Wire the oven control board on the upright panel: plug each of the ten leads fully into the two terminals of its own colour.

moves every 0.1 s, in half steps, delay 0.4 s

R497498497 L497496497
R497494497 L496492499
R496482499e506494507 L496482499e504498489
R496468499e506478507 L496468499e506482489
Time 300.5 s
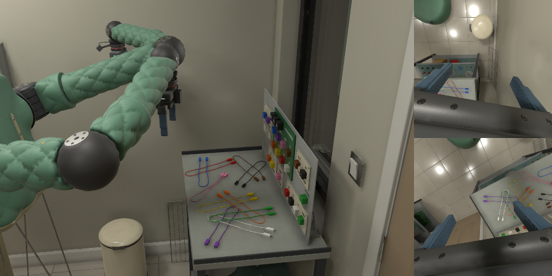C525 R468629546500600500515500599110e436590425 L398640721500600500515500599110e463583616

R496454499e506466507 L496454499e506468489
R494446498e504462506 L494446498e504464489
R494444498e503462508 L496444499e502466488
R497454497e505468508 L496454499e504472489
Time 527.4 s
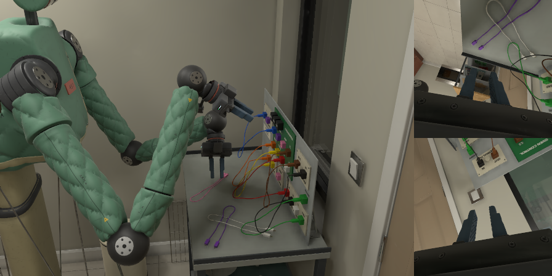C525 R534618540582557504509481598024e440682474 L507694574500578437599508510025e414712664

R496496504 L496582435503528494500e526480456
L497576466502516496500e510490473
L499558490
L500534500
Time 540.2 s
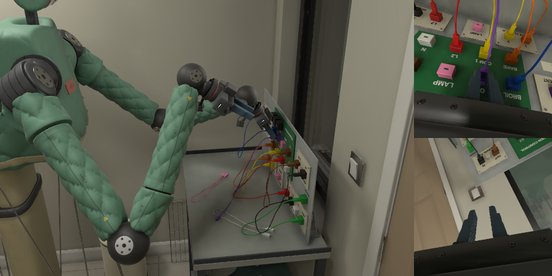C525 R534616538583556503509481598024e440682473 L569680629554584505491500600011e444685693

hold
L496496502
hold
hold
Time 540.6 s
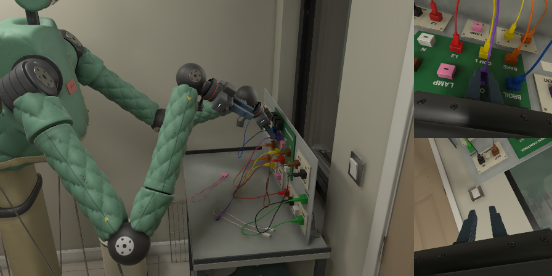C525 R534616538583556503509481598024e440682473 L569680629554584505491499600011e444685693

hold
L496496502500500500513
hold
hold
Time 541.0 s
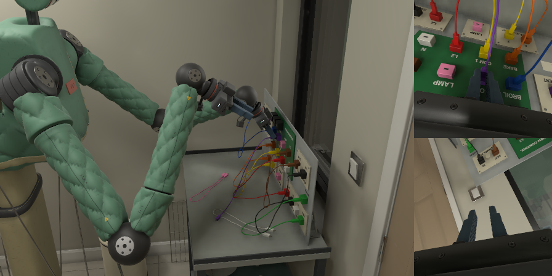C525 R533615538583556503509481598024e440681473 L569680629554584505491499600011e444685693

L496496504
hold
hold
hold
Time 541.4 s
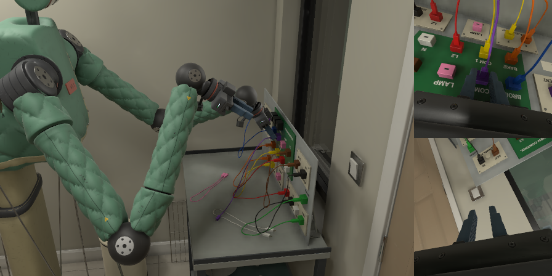C525 R533615538583556503509481598024e440681473 L568679629555584505491499600024e444685693

L492494501
L480490500
L460482497498502498500
L437474490498506498500
L416480477500520500500
L401498459500540502500
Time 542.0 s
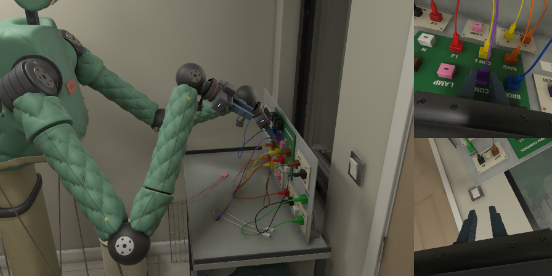C525 R533616538583556503509481598024e440681473 L568679629554584505491499600024e444685694

L402518445500558500500
L415536436500568500500
L423546435500572502500
L423552433500576502500
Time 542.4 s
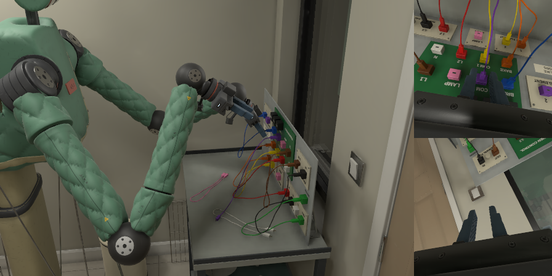C525 R533615538583556503509481598024e440681473 L556676627555583501498500600024e439688697

L429550438500574500500
L437550440500572500500
L445548439498574502500
L457548442498574502500
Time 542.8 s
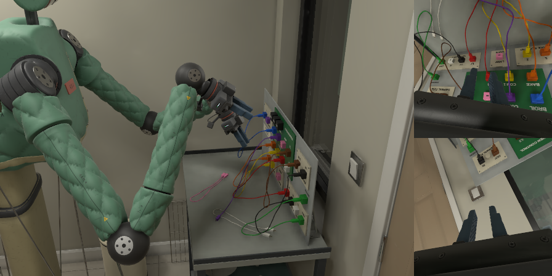C525 R533615538583556503509481598024e440682473 L539681615551583480538499593024e429692706

L465550445500574502500
L468550447500574500500
L466546449500574500500
L460546450500574500500
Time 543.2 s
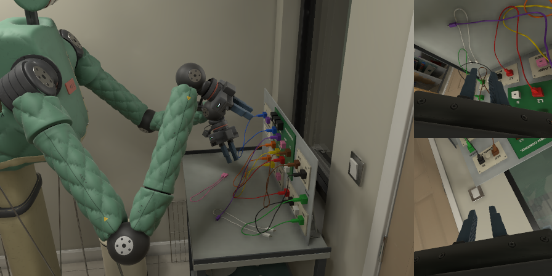C525 R533615538583556503509481598024e440682473 L523693600530584455584499555024e426692711

L458552450500572500500
L458566452500570500500
L473574464500556500500
L494576481500534500500
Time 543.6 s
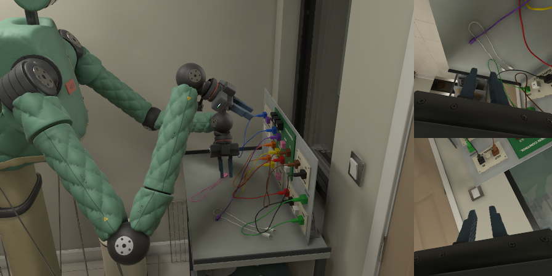C525 R533616538583556503509481598024e440682473 L516705588501584446600500502024e433688708

L505562494500516500500
L504544502500506500500
L502520502
hold
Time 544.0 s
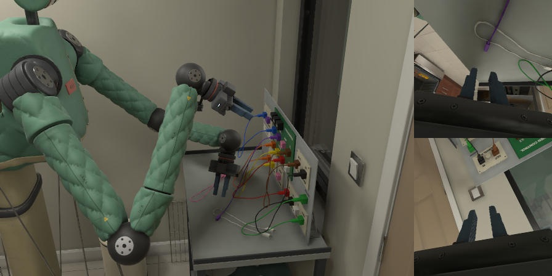C525 R533616538583556503509481598024e440681473 L509719578475584452589500454024e439686699

L498498502
hold
hold
L498500500
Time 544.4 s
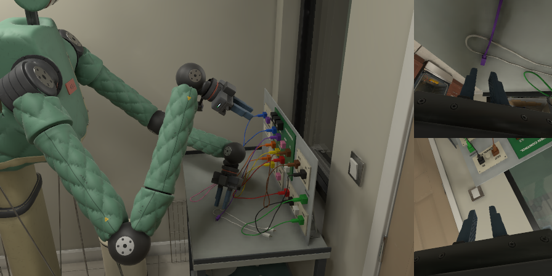C525 R533616538583556503509481598024e440681473 L510729577471584454585500448024e440688696

L496504500
L492512495498498500500
L489522493498494500500
L487528493
